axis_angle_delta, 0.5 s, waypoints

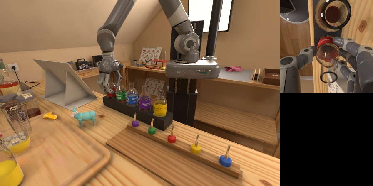R 265 -402 107, 0 0 -100, 91 -42 0, 50, tips 0 -34 178, 30 24 177, 0 39 179, -30 21 176. Base. Camera 947 -42 373, -89 -25 -37, -26 97 -3

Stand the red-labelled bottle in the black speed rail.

position: 0.1 0.0 -0.1; gripper: 15.2; thumb: 0.0 -5.5 0.0; index: 0.0 9.1 -1.3; middle: 0.0 5.1 0.0; ring: 0.0 9.3 -1.1
base: 0.0 0.0 0.0
